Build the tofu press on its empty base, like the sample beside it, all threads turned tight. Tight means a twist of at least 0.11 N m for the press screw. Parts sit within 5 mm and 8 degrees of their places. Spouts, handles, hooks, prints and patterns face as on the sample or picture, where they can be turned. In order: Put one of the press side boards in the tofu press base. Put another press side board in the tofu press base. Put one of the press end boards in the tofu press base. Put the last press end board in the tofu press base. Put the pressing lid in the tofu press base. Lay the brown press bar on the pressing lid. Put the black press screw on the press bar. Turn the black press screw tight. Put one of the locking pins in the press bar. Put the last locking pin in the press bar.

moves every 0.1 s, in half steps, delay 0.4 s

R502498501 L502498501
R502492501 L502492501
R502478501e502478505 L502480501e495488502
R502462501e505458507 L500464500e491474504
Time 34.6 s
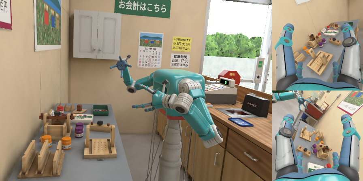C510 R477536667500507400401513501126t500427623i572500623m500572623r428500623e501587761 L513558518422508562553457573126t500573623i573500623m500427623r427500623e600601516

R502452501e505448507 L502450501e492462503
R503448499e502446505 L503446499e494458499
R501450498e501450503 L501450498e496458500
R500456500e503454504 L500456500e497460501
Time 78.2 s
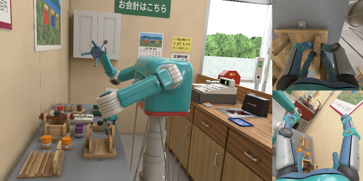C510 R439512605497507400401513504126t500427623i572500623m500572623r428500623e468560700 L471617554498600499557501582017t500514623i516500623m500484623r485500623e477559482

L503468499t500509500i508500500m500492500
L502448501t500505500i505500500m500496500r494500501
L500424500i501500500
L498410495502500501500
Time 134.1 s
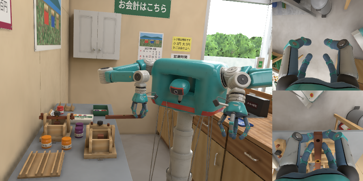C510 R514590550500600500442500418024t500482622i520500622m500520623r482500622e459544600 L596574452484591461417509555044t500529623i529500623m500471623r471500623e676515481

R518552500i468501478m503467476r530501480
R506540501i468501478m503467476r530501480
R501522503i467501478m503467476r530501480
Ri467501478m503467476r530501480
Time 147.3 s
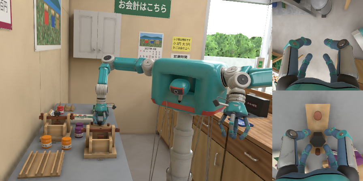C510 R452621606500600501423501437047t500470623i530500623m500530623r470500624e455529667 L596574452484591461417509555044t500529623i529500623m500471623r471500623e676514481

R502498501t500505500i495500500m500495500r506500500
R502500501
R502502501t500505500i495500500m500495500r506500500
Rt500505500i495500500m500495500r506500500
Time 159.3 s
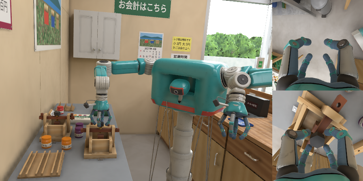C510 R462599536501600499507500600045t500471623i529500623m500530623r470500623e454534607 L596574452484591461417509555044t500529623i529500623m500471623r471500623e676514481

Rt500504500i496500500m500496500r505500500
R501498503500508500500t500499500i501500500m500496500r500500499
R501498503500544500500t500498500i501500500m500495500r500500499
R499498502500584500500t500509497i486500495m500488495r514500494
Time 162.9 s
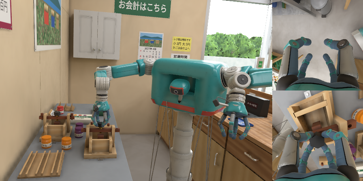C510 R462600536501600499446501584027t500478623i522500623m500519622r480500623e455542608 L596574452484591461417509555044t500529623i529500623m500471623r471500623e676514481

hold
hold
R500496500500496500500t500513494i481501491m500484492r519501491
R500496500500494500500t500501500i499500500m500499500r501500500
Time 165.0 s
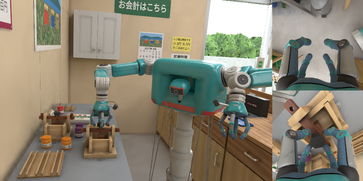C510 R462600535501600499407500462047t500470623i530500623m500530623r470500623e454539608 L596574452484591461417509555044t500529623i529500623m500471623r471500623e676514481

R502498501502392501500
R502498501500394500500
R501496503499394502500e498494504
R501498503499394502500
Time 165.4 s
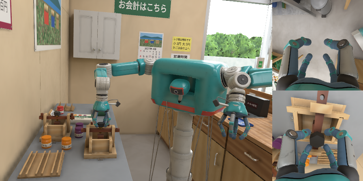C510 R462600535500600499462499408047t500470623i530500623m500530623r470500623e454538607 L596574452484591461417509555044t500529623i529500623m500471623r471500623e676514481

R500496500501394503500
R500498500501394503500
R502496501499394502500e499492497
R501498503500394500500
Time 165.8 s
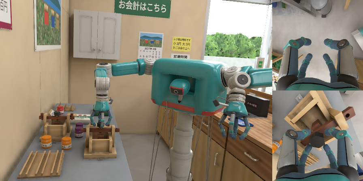C510 R462600535501600499540499408047t500470623i530500623m500530623r470500623e454537607 L596574452484591461417509555044t500529623i529500623m500471623r471500623e676514481

R501496503501392503500
R502498501501392503500
R502496501499394502500
R500498500500394500500
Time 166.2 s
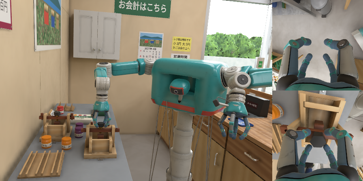C510 R462600535501600499593499464047t500470623i530500623m500530623r470500623e454536607 L596574452484591461417509555044t500529623i529500623m500471623r471500623e676514481

R499498502501394503500e500490496
R502498501501394503500
R502496501499396502500
R501496503500416500500
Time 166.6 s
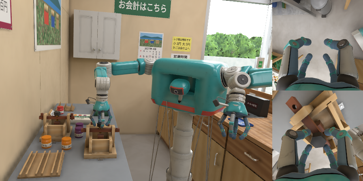C510 R462600535501600499591500542047t500470623i530500623m500530623r470500623e454536607 L596574452484591461417509555044t500529623i529500623m500471623r471500623e676514481

R501496503500438500500
R502496501500468500500
hold
hold
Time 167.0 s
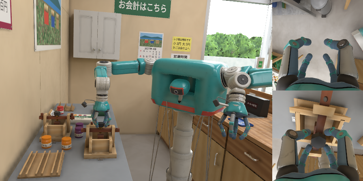C510 R462600535501600499535500594047t500470623i530500623m500530623r470500623e454535607 L596574452484591461417509555044t500529623i529500623m500471623r471500623e676514481

R500498500499504502500t500504500i496500500m500496500r504500500
R500498500500506500500t500505500i495500500m500495500
R502498501500504500500t500505500i495500500m500495500r505500500
Rt500505500i495500500m500495500r505500500
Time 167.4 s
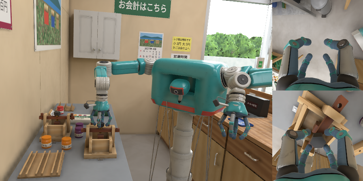C510 R462600535501600499507500600047t500470623i530500623m500530623r470500623e454535607 L596574452484591461417509555044t500529623i529500623m500471623r471500623e676514481

Rt500505500i495500500m500495500r505500500
Rt500505500i495500500m500495500r505500500
Rt500501500i495500500m500500499r505500500
R501496503500508500500t500499499i500500499m500500499r502500500
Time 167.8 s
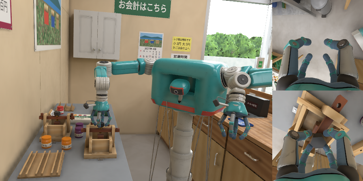C510 R462600535501600499510501600039t500474623i526500623m500526623r473500623e454535607 L596574452484591461417509555044t500529623i529500623m500471623r471500623e676514481

R501498503500544500500t500510496i486500494m500484494r513500495
R500498500500584500500t500520490i474500485m500472486r525500486
R500498500499602497500t500523488i470500482m500469483r529500482e500496500
R502496501499606497500
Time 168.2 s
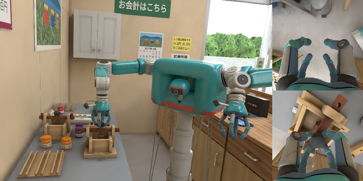C510 R462600535501600499510501600033t500478624i522500624m500525624r478500623e454535607 L596574452484591461417509555044t500529623i529500623m500471623r471500623e676514481

R502496501500608500500t500521489
R502498501500606500500r527500483
R500496500498606499500
R500496500499606497500
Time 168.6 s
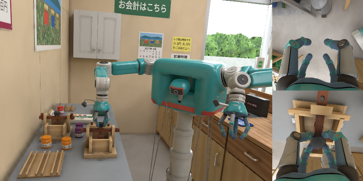C510 R462600535501600499557500582030t500479623i521500623m500522623r480500623e454535607 L596574452484591461417509555044t500529623i529500623m500471623r471500623e676514481

R502498501499606497500t500522488i470500482m500469482r529500482
R502498501498606499500t500524486i468500479m500467479r531500479e499500502
R502496501498606499500
R501496498499606497500
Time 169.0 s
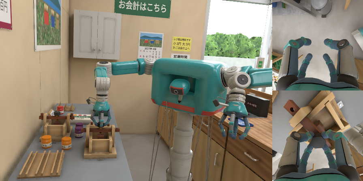C510 R462600535500600499599500516029t500479623i521500622m500522623r480500623e454536607 L596574452484591461417509555044t500529623i529500623m500471623r471500623e676514481

R501496498499608497500
R501496498498608499500e500498500
R501498498498606499500
R501498498498606499500
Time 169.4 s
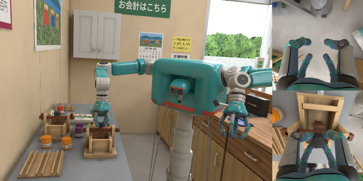C510 R462600535500600499581499441029t500480623i521500622m500522623r480500622e454536607 L596574452484591461417509555044t500529623i529500623m500471623r471500623e676514481

R501498498498606499500
R501498498498606499500
R501498498499606497500
R501498498499606497500e501502498
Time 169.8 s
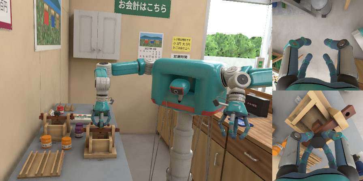C510 R462600536501600500514500401029t500480623i521500622m500522623r480500622e454537607 L596574452484591461417509555044t500529623i529500623m500471623r471500623e676514481

R501496498498606499500
R503496499498606499500
R502496501498608499500
R502498501498606499500
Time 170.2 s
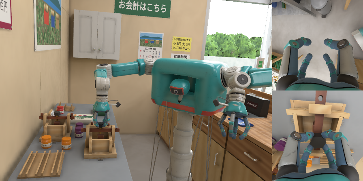C510 R462600536501600500440500420029t500480623i521500622m500522623r480500622e454539607 L596574452484591461417509555044t500529623i529500623m500471623r471500623e676514481

R502498501500606500500t500521488i471500482m500470483r529500482e501502498
R502496501501606498500t500520489i472500483m501471484r527500483
R500496500499606497500
R500498500498604499500
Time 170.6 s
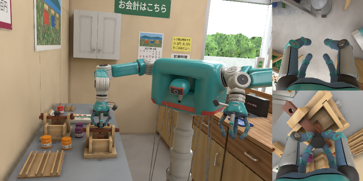C510 R462600535501600500401501487029t500480623i521500622m500522623r480500622e455540608 L596574452484591461417509555044t500529623i529500623m500471623r471500623e676514481

R502498501500586500500
R502496501500562500500e500500500
R501496503500532500500
hold
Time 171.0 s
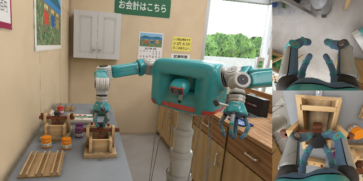C510 R462601535501600500421501561029t500480623i521500622m500522623r480500622e455541607 L596574452484591461417509555044t500529623i529500623m500471623r471500623e676514481

R502498501500502500500
hold
hold
R499496502500496500500t500516492i478500488m501477489r522500488
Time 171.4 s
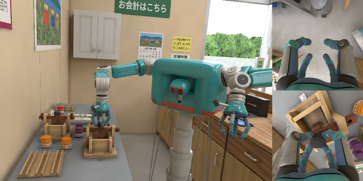C510 R462601535501600500457501590029t500480623i521500623m500522623r480500622e455542608 L596574452484591461417509555044t500529623i529500623m500471623r471500623e676514481

R499496502500494500500t500506498i492500497m500492497r508500497
Rt500499500i501500500m500501500r499500500
Rt500498500i502500500m500502500r498500500
Rt500497500i503500500m500503500r497500500
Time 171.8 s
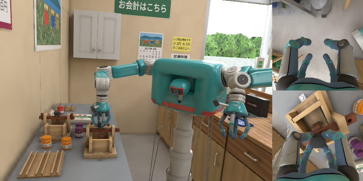C510 R462601535501600500458501591029t500480623i521500623m500522623r480500622e455542607 L596574452484591461417509555044t500529623i529500623m500471623r471500623e676514481

R499496502499492502500t500496500i503500500m500503500r497500500
R499498502499456502500t500494500i506500500m500506500r493500500
R502498501500416500500t500495500m500504500
R502498501500396500500i504500500
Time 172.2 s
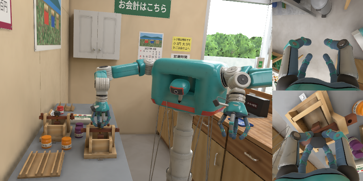C510 R462601535501600500456501590034t500477623i523500623m500525623r478500623e455542607 L596574452484591461417509555044t500529623i529500623m500471623r471500623e676514481

R502496501499392502500
R501496503501394503500t500499500e498488499
R501496503501392503500i501500500
R502498501500392500500
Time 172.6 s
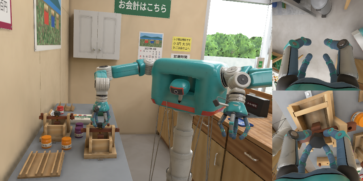C510 R462601535501600500430501571044t500472623i528500623m500529623r472500623e455542608 L596574452484591461417509555044t500529623i529500623m500471623r471500623e676514481

R502498501500392500500
R500498500501394503500
R500498500501392503500e500490496
R502498501501392503500
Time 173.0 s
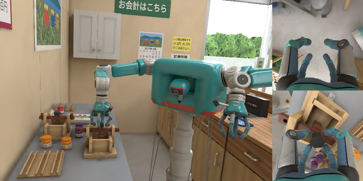C510 R462600535500600499400500499046t500470623i530500623m500530623r470500623e454540608 L596574452484591461417509555044t500529623i529500623m500471623r471500623e676514481

R501496503499394502500
R501496503500392500500
R502496501502392501500
R502498501501392503500
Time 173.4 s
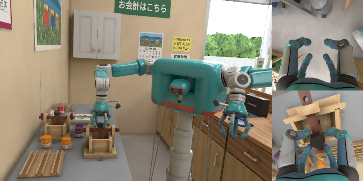C510 R462601535501600500431500427047t500470623i530500623m500530623r470500623e454539607 L596574452484591461417509555044t500529623i529500623m500471623r471500623e676514481

R502498501499392502500e499490497
R499498502499392502500
R499496502501394503500
R502496501501392503500
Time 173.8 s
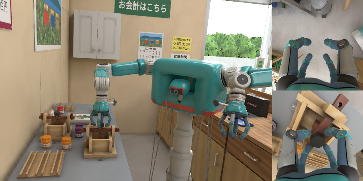C510 R462600535501600500504500400047t500470623i530500623m500530623r470500623e454538607 L596574452484591461417509555044t500529623i529500623m500471623r471500623e676514481

R502496501501392503500
R502496501500392500500
R500496500500392500500
R500498500501392503500e500492500
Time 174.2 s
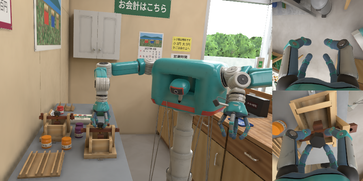C510 R462601535500600499575499433047t500470623i530500623m500530623r470500623e454537607 L596574452484591461417509555044t500529623i529500623m500471623r471500623e676514481

R502498501501392503500
R501496503499392502500
R501498503499398502500
R499498502499416502500
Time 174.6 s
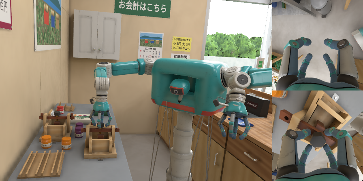C510 R462600535501600499600499507047t500470623i530500623m500530623r470500623e454537607 L596574452484591461417509555044t500529623i529500623m500471623r471500623e676514481

R502498501502438501500
R502498501502466501500
hold
hold
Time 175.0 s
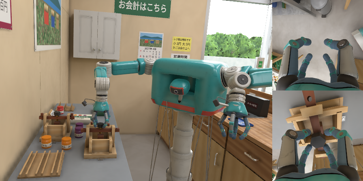C510 R462600535501600499565500576047t500470623i530500623m500530623r470500623e454536607 L596574452484591461417509555044t500529623i529500623m500471623r471500623e676514481

R502496501498504499500t500504500i496500500m500496500r504500500
R502496501498508499500t500505500i495500500m500495500r505500500
Rt500505500i495500500m500495500
R499498502t500505500i495500500m500495500r505500500
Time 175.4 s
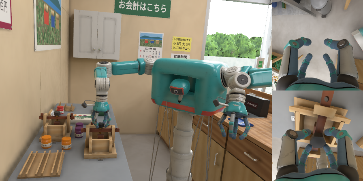C510 R462601535501600500540500592047t500470623i530500623m500530623r470500623e454536607 L596574452484591461417509555044t500529623i529500623m500471623r471500623e676514481

Rt500505500i495500500m500495500r505500500
Rt500505500i495500500m500495500r505500500
Rt500505500i499500500m500499500r505500500
R502498501500508500500t500505498i492500497m500492497r507500497
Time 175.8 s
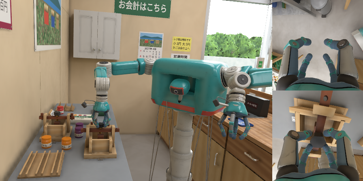C510 R462601535501600499543500590038t500474623i526500623m500526623r474500623e454536607 L596574452484591461417509555044t500529623i529500623m500471623r471500623e676514481

R502498501500546500500t500514493i479500489m500478489r520500489e500498500
R501500503500586500500t500522487i468500480m500467480r531500481
R501500503501604498500t500523486i467500479m500466478r532500479
R502498501499608497500e500500500
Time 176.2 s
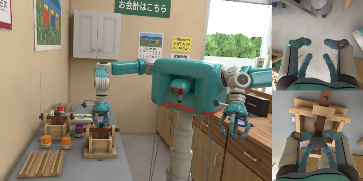C510 R462601535501600499543501590031t500479624i523500624m500523624r477500624e454536607 L596574452484591461417509555044t500529623i529500623m500471623r471500623e676514481

R502498501499610497500
R502498501500610500500
R502498501500608500500
R502498501499608497500
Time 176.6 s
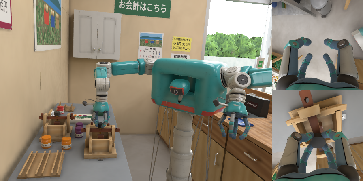C510 R462601535501600499583500556028t500481623i521500622m500522623r480500622e454536607 L596574452484591461417509555044t500529623i529500623m500471623r471500623e676514481

R500498500499610497500e501504498
R500498500498610499500
R500498500498610499500
R500498500499610497500e500502500
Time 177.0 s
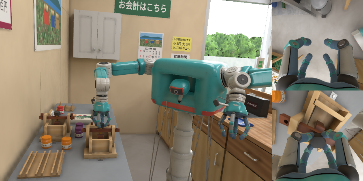C510 R462601535500600500598500479027t500481622i521500622m500522623r480500622e454537607 L596574452484591461417509555044t500529623i529500623m500471623r471500623e676514481

R501498498499610497500
R501498498498608499500
R501498498498610499500
R501498498499610497500e501502498
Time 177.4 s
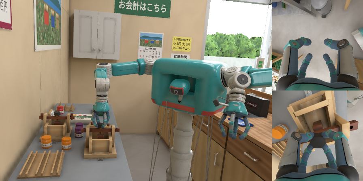C510 R462601536500600499551499414027t500481622i521500622m500522623r480500622e454538607 L597574452484591461417509555044t500529623i529500623m500471623r471500623e676514481

R501498498499610497500
R501498498498610499500
R502498501498610499500
R500498500498610499500
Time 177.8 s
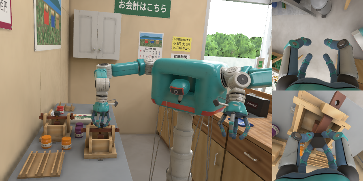C510 R462601536500600500473500404027t500481622i521500622m500521623r480500622e454539607 L596574452484591461417509555044t500529623i529500623m500471623r471500623e676514481

R500498500498608499500e500504500
R502498501498606499500
R502498501499588497500
R502498501501566498500
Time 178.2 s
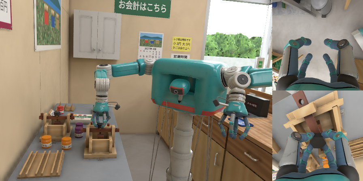C510 R462601536501600500411501454027t500481622i521500622m500522623r480500622e455540607 L596574452484591461417509555044t500529623i529500623m500471623r471500623e676514481

R502498501500554500500
R502498501500546500500
R502498501500536500500
R502498501500526500500i468501480m501467478r531501480
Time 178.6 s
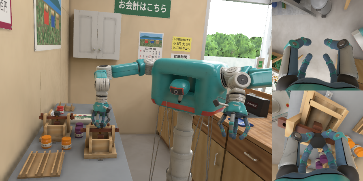C510 R462601535501600499404501527027t500481622i521500622m500522623r480500622e455541608 L596574452484591461417509555044t500529623i529500623m500471623r471500623e676514481

R502498501498516499500
hold
Ri468501480m501467478r530501480
hold
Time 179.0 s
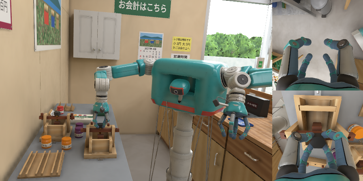C510 R462601535501600500418501557027t500481622i521500622m500522623r480500622e455542607 L596574452484591461417509555044t500529623i529500623m500471623r471500623e676514481

Ri468501480m501467478r530501481
hold
Ri468501480m501467478r530501481
R502498501500508500500i468501480m501467478r530501481
R502498501500512500500i468501480m501467478r530501481
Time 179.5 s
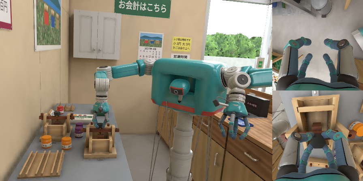C510 R462601535501600499422501562028t500481622i521500622m500522623r480500622e455543608 L596574452484591461417509555044t500529623i529500623m500471623r471500623e676514481

R502498501500512500500i468501480m501467478r530501481
R502498501500510500500i469501480m501466478r530501481
Ri469502481m501466478r530502481
Ri469502481m501466478r530502481
Ri469502481m501466478r530502481
